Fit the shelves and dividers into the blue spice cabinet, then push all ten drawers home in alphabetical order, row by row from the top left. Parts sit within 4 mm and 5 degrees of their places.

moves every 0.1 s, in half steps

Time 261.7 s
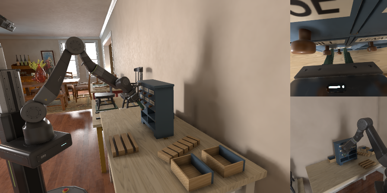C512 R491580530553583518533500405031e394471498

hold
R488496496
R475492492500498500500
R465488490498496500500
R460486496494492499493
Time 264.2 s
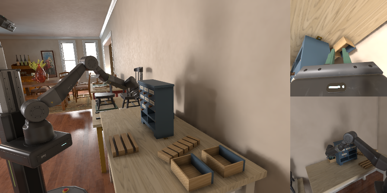C512 R502587577555583499534479592024e402498530

R596504535475434490500
R594504533479434489500
R584506529484442487500
R571510523488452486500
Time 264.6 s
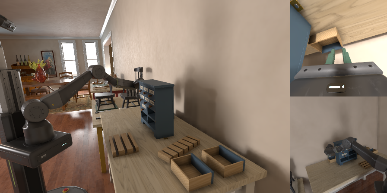C512 R520588584558580510492493599024e413514531

R550520516492466487500
R529526509495478491500
R512526504
R500520500
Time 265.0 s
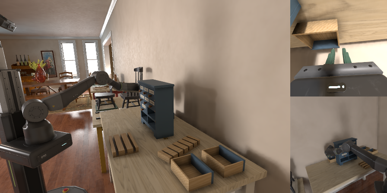C512 R530593588561577519470500595024e417523532

R496512499
hold
hold
hold
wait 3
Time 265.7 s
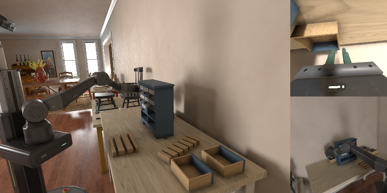C512 R530596588561577519470500595024e418523532

R496496497
hold
hold
R498496498
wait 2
R496502499
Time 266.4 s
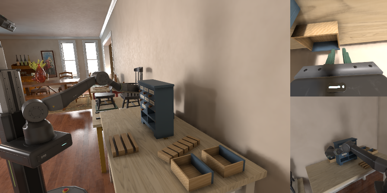C512 R530595587561577519470500595024e418523532

R496510499
R496522499
R496532499
R496538499
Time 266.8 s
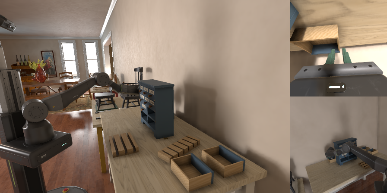C512 R529600587561577519470500595024e418525532

R498536500
R498526500
R498514500
hold
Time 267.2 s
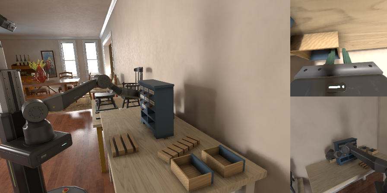C512 R529606588561577519470500595024e419529533

hold
R496498497500500498476
hold
hold
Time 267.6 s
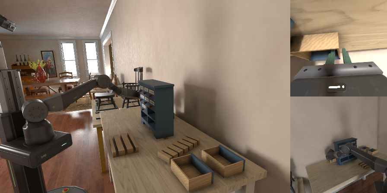C512 R529607587562576519470500595024e419528533

hold
R498498500
hold
hold
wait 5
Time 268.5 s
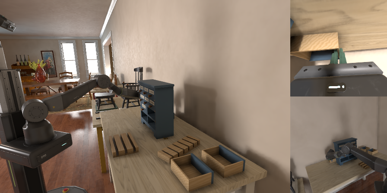C512 R529607588562576519470500595005e419529533

R498486498
R498472500
R492460511502502498500
R482458527506506499500
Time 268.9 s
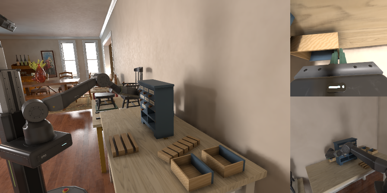C512 R528601589562576520471499596005e418526533

R466458549516518502500
R448462563523534506500
R427472551521550511500
R414478529512560514500
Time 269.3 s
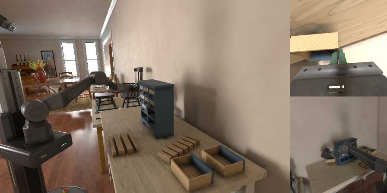C512 R516595600561578513500484599005e411523539

R410484506506566515500
R411490486502568512500
R412496464496570510500
R413500446491570509500
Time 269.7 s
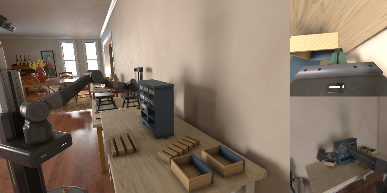C512 R498594596554583483549485586005e403520545

R414502430486570510500
R415502422484570510500
R418504418485570508500
R417506420487570506500
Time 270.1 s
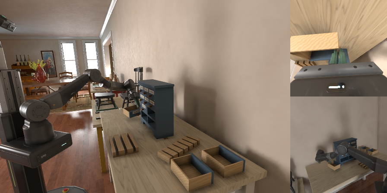C512 R480595581532582453586496551005e399519547

R419508421489570504500
R421508425491570505500
R426510430491570505500
R429512434491568505500
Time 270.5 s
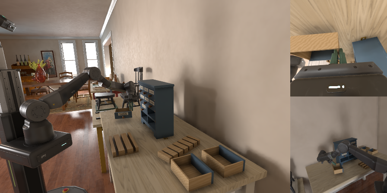C512 R464597566503579439600499503005e399515545

R440516444493558505500
R450516456493548503500
R463518468496538501500
R475518478496526501500
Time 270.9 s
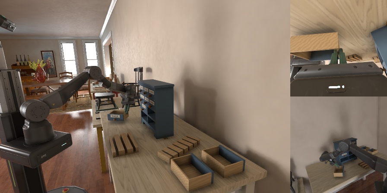C512 R455601558482577439595499470005e402513542

R486520488498514502500
R493522495500506500500
R498520498
R500516498
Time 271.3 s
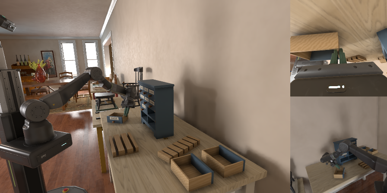C512 R454605557479576439594499466005e403515542

R500508500500498502500
hold
hold
hold
hold
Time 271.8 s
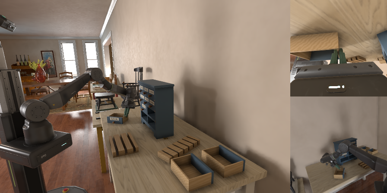C512 R454606557479576439594500467005e403516542

R498498498502500500519
hold
hold
hold
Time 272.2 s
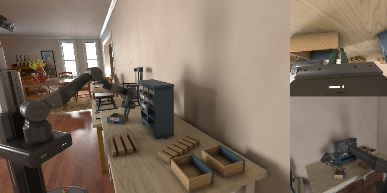C512 R454606557479577439594500467022e403516542

hold
hold
R498492500
R498480500
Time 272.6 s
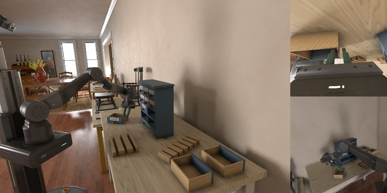C512 R454605557479577439594500467024e403516542

R498462500
R498446500
R501444494498502498500
R505456481497508491500
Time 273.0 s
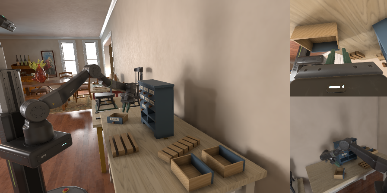C512 R454595556479576439594498466024e402511540

R510474463497520479500
R515482444495530467500
R520488424494538459500
R522492410495546453500
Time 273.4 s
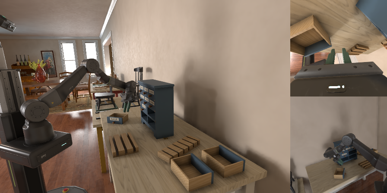C512 R458592543485579441580475445024e402501533

R524494400496550451500
R522494396496552451500
R520494396496554451500
R519494394496554451500
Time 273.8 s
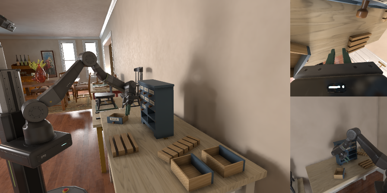C512 R463591521491582443539450422024e403490520

R517496391497556455500
R513496389496560459500
R511498388496562463500
R511498390493564465500
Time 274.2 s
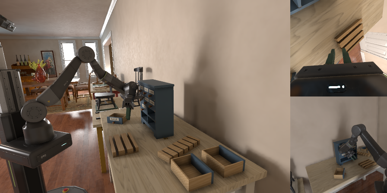C512 R466591497491583445486444418024e405484508

R507498390491564468500
R505496391489564470500
R503496391486566472500
R503498393486568474500
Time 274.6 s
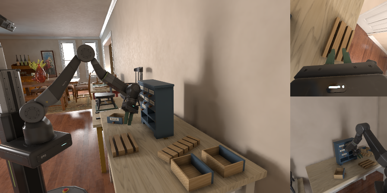C512 R468591474481581445438446442024e410482496

R502500395486566475500
R500500397483566477500
R498500398481566477500
R497500400481566477500
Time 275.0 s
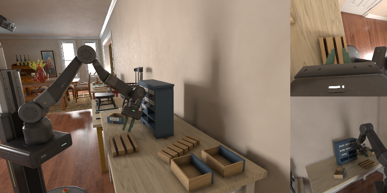C512 R469591455470579447413454480024e416485484

R497500404481566479500
R498500407481566481500
R498500409478566484500
R499500413476568486500
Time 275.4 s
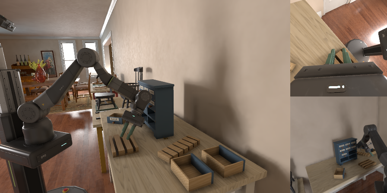C512 R469591432454577455413469538024e423490471

R500502419476568488500
R502502421475566490500
R504500424475564490500
R507502430475560490500
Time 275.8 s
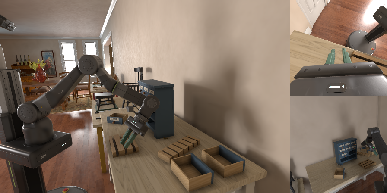C512 R470592415441574468440486579024e429499458

R507502442477550492500
R505502454481540495500
R503500468486530496500
R501500478492518497500
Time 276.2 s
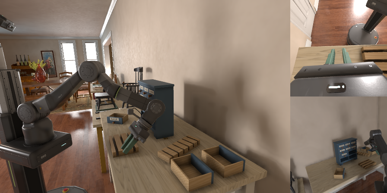C512 R471592406436573476464499593024e433506450

R502500490496510499500
R501498496498504500500
hold
R496498499
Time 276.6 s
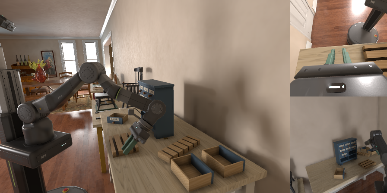C512 R472593406435573477467500594024e433508448

hold
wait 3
R500500502
hold
hold
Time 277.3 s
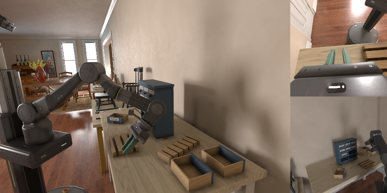C512 R472593406435573477467500594024e433508449

hold
R498494500
R498484500e502488500
R498468500e502472500
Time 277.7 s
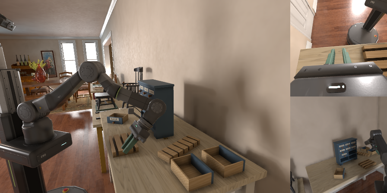C512 R472591406435573477467500594024e433507449

R498456500e500460500
R498446500e498456500
R498446500e498456500
R498454500e500460500
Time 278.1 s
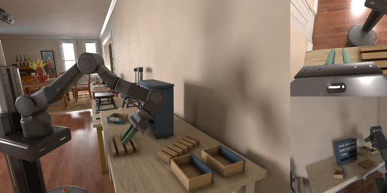C512 R472581406435573477467500594024e433497449

R498462500e502464500
R498460500e502464500
R498458500e502462500
R498456502e502460500
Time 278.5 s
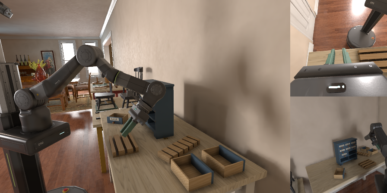C512 R472571406435573477467500594024e433488449

R498460502e502462500
R498472500e504468499
hold
hold
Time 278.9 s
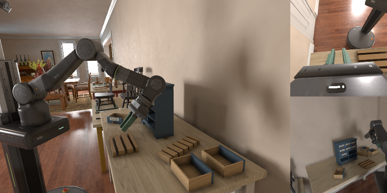C512 R472567406435573477467500594024e434482449

hold
hold
hold
B501500500
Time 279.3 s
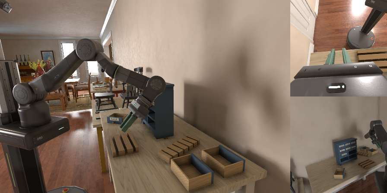C512 R472567406435573477467500594024e433482449

B506500500
R498498500 B516501500
B527503500
B538504500
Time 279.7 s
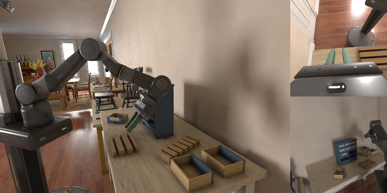C512 R479566403435573477467500594024e439482447

B547504500
B555505500
R498498500 B560506500
B564506500
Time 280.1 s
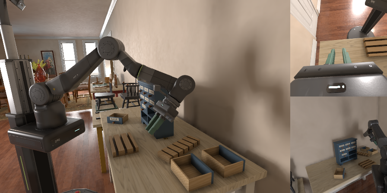C512 R503567396435573477467500594024e461482440

B567506500
B567506500
B565506500
B561505500
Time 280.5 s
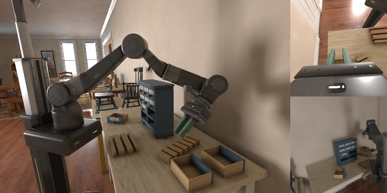C512 R530567388435573477467500594024e488482432

B556505500
B548505499
B539504499
B530502500
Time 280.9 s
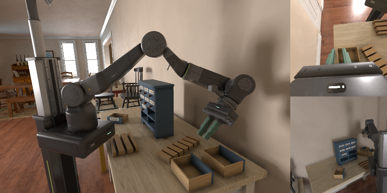C512 R549567382435573477467500594024e509481426

B519501501
hold
hold
hold
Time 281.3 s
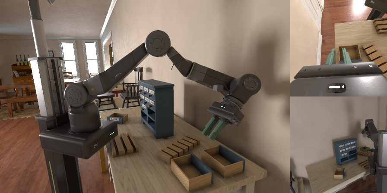C512 R551566382435573477467500594024e513481424

hold
hold
hold
hold
R498510500
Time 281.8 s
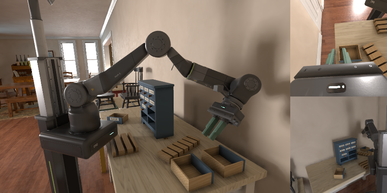C512 R552566381435573477467500594024e513482424

R500524500
R502550498
R504570499
R504586499
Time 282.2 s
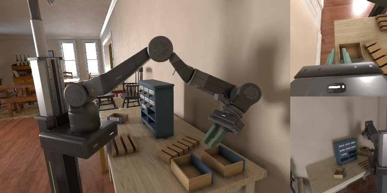C512 R552574381435573477467500594024e516488424

R504592499
R500582498500500498500
R495564495
R490542496
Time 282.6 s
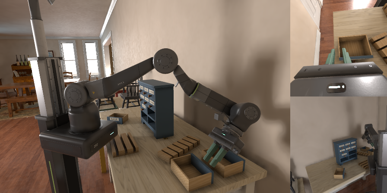C512 R553594381435573477467500594024e520499423

R490526498
hold
hold
R498498500
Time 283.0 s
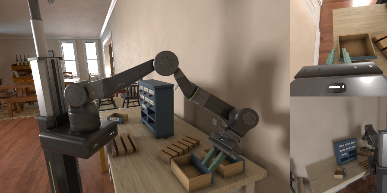C512 R552597380436573477467500594024e521501422

hold
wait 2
R496504499
R494512497
R488524496
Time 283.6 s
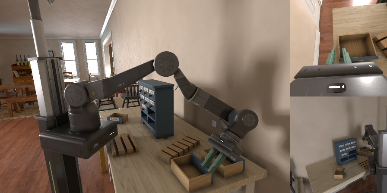C512 R552599380436573477467500594024e521501422

R484532496
R483538495
R484536496
R488526498
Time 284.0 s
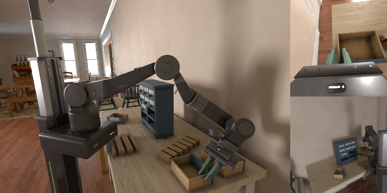C512 R549607379435573478467500594024e522505421

R492516499
hold
hold
R498498500500500500476
hold
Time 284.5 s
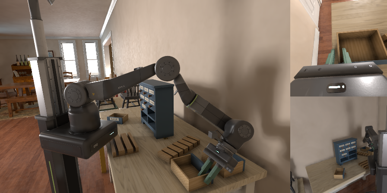C512 R548609379436573477467500594024e522506421

hold
hold
hold
hold
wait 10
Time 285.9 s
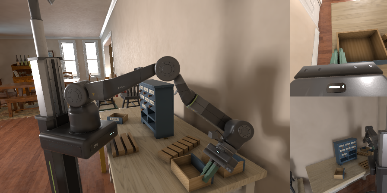C512 R548609379435573477467500594005e522506421

R498486502
R496472501500498498500
R495458503500492498500
R493452505502482500500
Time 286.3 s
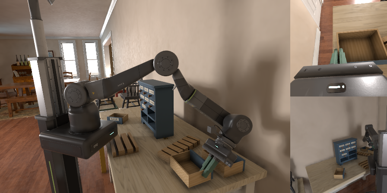C512 R548603379437574475463500593005e521501421

R491456509504462499500
R486464514506446499500
R485468520508436499500
R488472524512432498500
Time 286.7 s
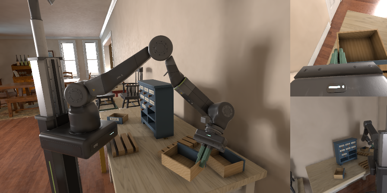C512 R545595383453576455429497570005e516485429

R492476527516432499500
R493480529518432501500
R497486532520432503500
R496488536522432503500
